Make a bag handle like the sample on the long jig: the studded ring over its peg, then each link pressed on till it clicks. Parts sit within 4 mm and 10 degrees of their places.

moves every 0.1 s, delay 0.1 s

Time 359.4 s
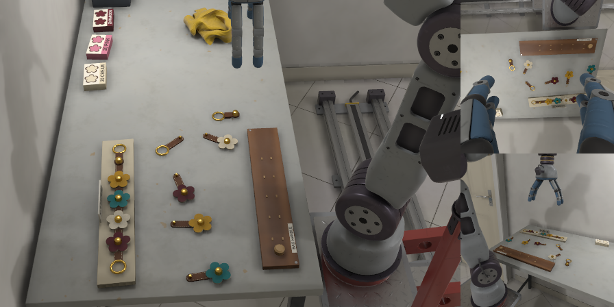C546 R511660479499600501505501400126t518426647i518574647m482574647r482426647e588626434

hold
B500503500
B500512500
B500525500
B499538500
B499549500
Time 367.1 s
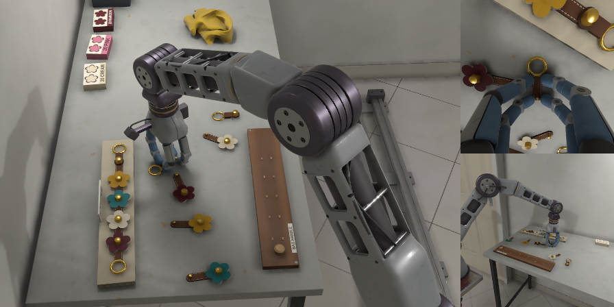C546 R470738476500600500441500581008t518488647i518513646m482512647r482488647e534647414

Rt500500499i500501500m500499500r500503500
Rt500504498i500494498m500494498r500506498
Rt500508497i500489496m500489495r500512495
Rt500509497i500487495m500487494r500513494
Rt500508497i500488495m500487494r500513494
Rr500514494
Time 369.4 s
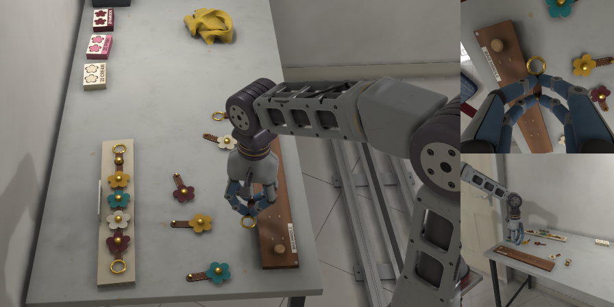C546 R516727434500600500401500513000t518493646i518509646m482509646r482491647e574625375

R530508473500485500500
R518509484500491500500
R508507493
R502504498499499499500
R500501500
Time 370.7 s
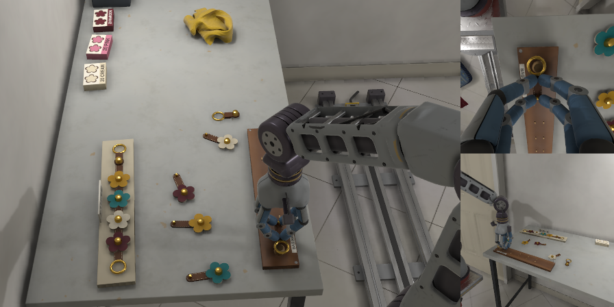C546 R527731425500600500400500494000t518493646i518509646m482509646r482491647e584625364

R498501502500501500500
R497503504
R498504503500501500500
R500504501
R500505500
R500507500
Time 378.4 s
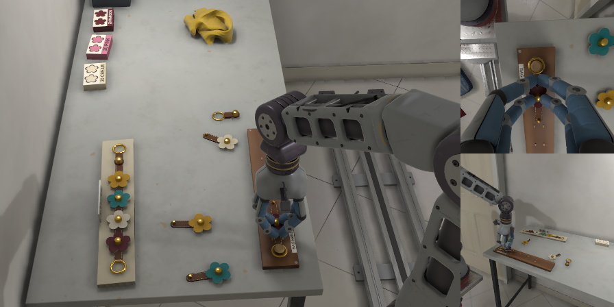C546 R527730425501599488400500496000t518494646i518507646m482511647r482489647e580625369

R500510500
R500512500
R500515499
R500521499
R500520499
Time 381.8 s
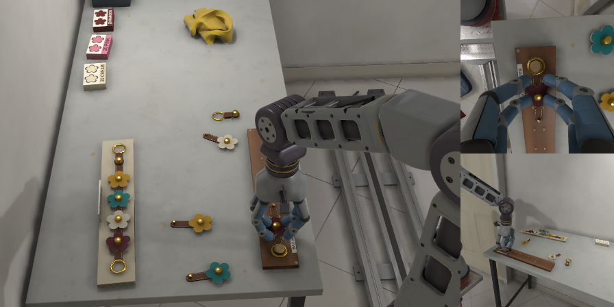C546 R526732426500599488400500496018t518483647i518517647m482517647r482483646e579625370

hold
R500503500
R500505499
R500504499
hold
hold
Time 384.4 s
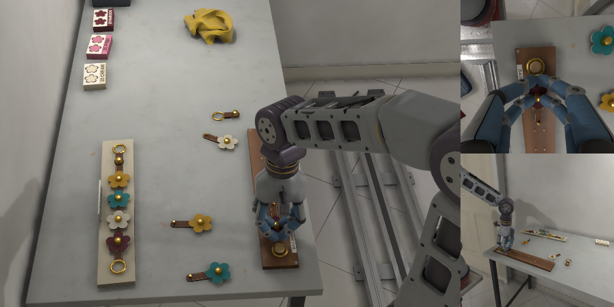C546 R526733425500599488400500496000t518493646i518506646m482511646r482489646e579625370

R500503500t500496500i500503499m500500499r500500499
R500501500t500492500i500509500m500505500r500495500
R500499500t500491501i500510501m500507501r500493501
R500495500t500493501m500507501r500493501
R500490501m500504501r500497501
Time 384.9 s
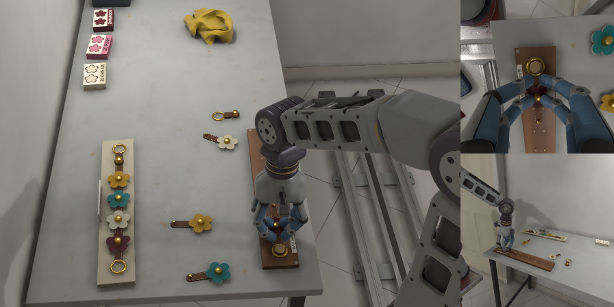C546 R526733425500599488400500496010t518486646i518513646m482513646r482486646e579625370

R498486508500498500500r500499500
R494484519500494500500
R488489535500489500500
R483495548500485500500
R480500557500482500500
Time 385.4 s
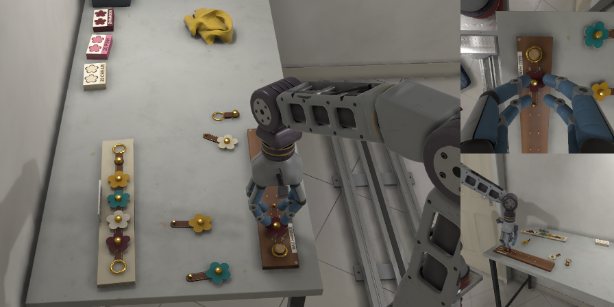C546 R524726433501599488401500488018t518483647i518517647m482517647r482483647e576625374

R480501560500481500500
R480501561500481500500
R480501561501481500500
R479501561501481501500
R479502560500482501500
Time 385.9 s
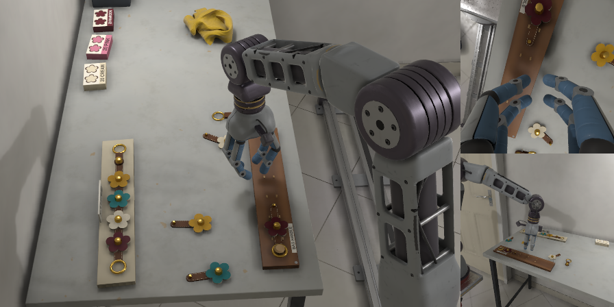C546 R513726464506599489410500456018t518483647i518517647m482517647r482483647e560631398

R483507552500484500500
R486512540501487500500
R492512523
R496509510501497500500
R499504503
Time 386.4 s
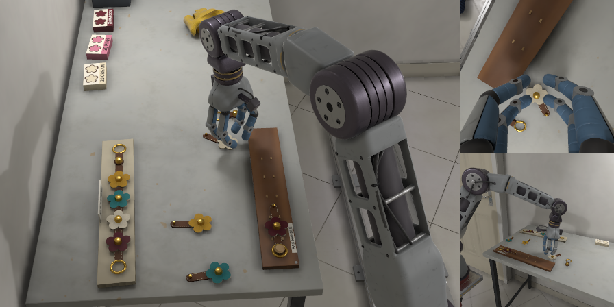C546 R505730487508599490424500435018t518483647i518517647m482517647r482483647e549642417

hold
hold
hold
R500507501
R499514502
R499515501
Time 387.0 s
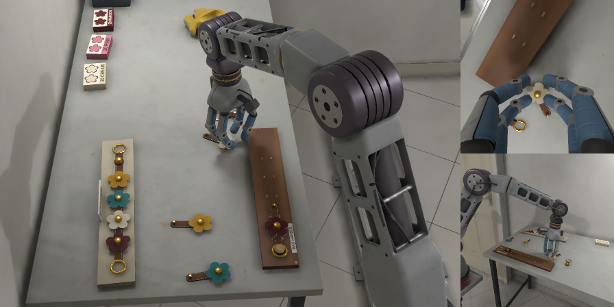C546 R505732488508599491424500435018t518483647i518517647m482517647r482483647e549643418

R500509500
R500504500
hold
hold
Rt500504500i500496500m500496500r500503500
Rt500506500i500495500m500495500r500505500
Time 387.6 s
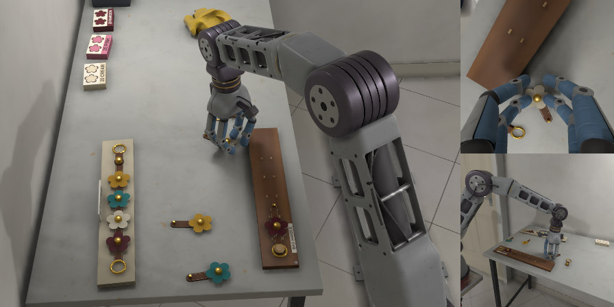C546 R505736488508599491424500435018t518483647i518517647m482517647r482483647e548644419

Ri500495500m500494500
Rt500506500i500495500m500494500r500505500
Rt500506500i500495500m500495500r500505500
Rt500506500i500495500m500499500r500501500
Rt500505500i500494500
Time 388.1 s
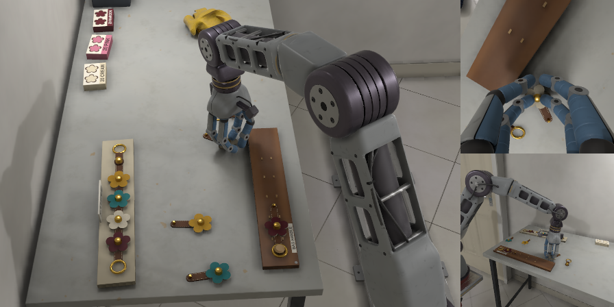C546 R505736488508599491424500435003t518491647i518510647m482512647r482488647e548644419

Rt500502499i500497498m500495498r500505498
Rt500505497i500492496m500489496r500510496
Rt500502498i500496497m500493498r500507498
hold
Rm500494498r500506498
hold
R500499500
R500494500
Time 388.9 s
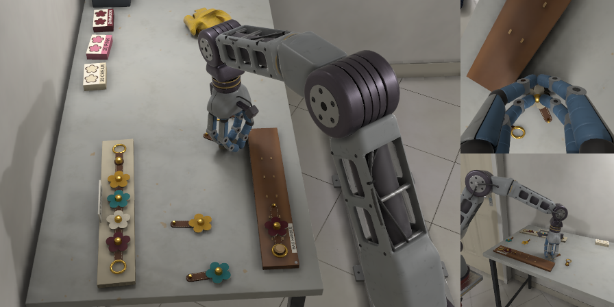C546 R505736488508599491424500435000t518494646i518507646m482511647r482489647e548644419

R502486496500503500500
R505478488500508500500
R510477474500516500500
R516483457500525500500
R521490445500533500500
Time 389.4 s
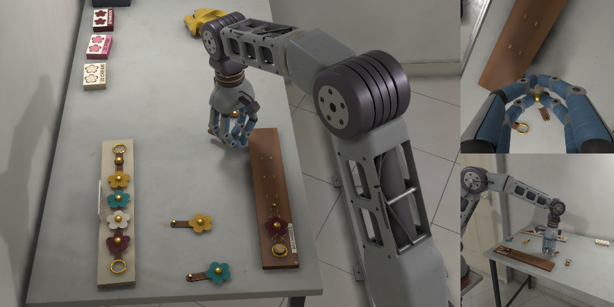C546 R507729483507599490417500444000t518494646i518507646m482511647r482489647e551639414

R523495440500536500500
R524499439499537500500
R524500440499537500500
R521502446499534499500
R517505455500529499500
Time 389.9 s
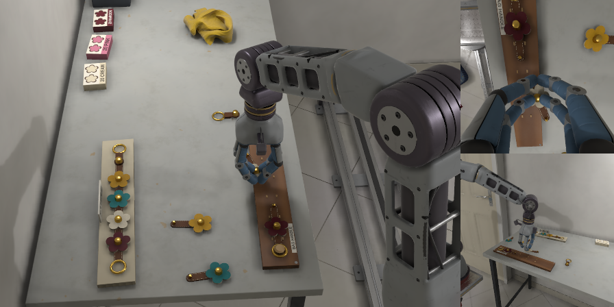C546 R519727453499599488400499503000t518494646i518507646m482511647r482489647e567628388

R512508469500520500500
R507507484499510500500
R503505495499503500500
hold
R500500500500500500500
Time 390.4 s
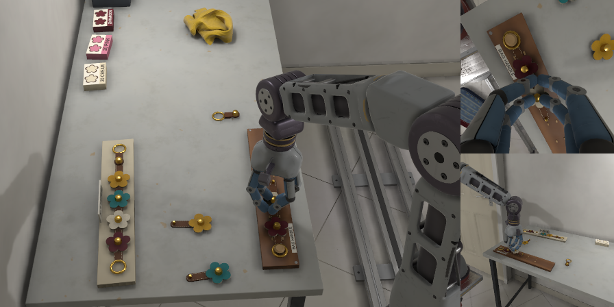C546 R524730439496599489406500533000t518494646i518507646m482510647r482489647e574625377

hold
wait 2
R500502501500494500500
R501504500500490500500
R501506500500492500500
R501508500
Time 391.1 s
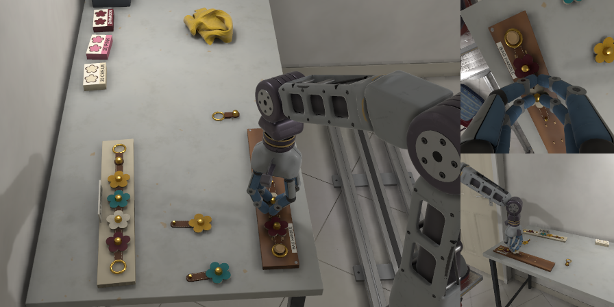C546 R524730439497599488404500527000t518494646i518507646m482510647r482489647e574625378

R500510500
R500512499
R500516499
R500521498
R500521498
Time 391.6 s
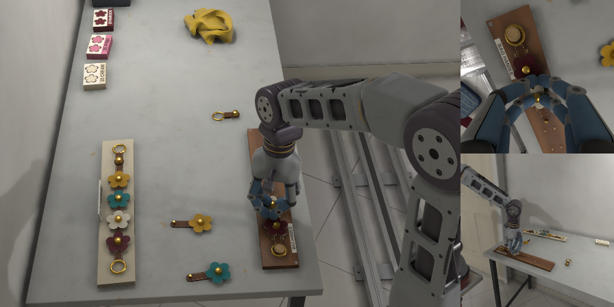C546 R524734439497599489403499524000t518494646i518507646m482510646r482489646e573626379

R500518498
R501510499
R501502500
R500499500
R500498500
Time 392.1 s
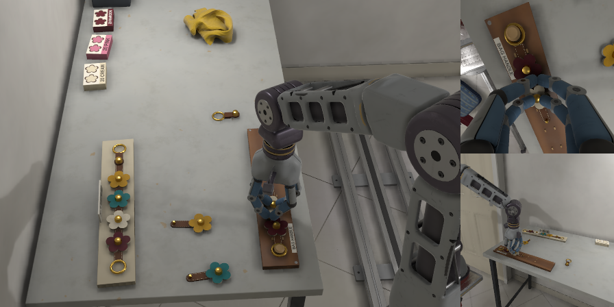C546 R525734439497600491403499524000t518494646i518507646m482510646r482489646e574626378

R500498500
R500498500
hold
hold
hold
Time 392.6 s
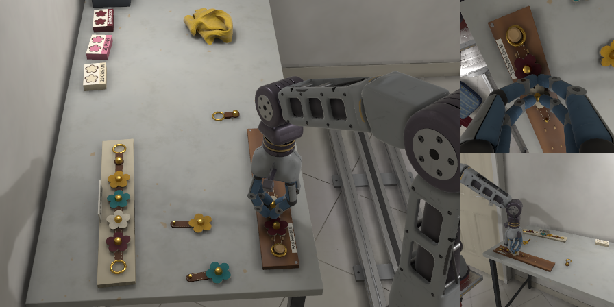C546 R525733439497599489403500524000t518494646i518507646m482510647r482490646e573626378

R500500500
R500499500
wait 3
Rt500501499i500498499m500498499r500502499
Rt500496500i500503500m500502500r500498500
Rt500491500i500508500m500507500r500493500
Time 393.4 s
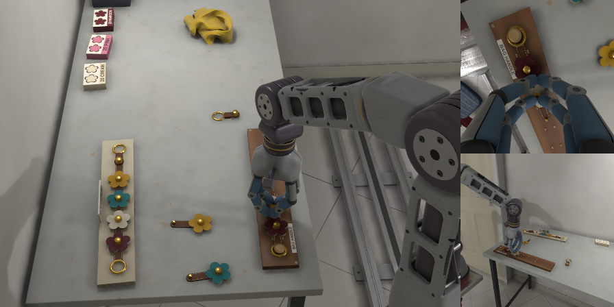C546 R525732439497599488403500524000t518494646i518507646m482508646r482491646e574626378

Rt500490501i500509501m500509501r500492501
hold
hold
Rt500499500i500502500
hold
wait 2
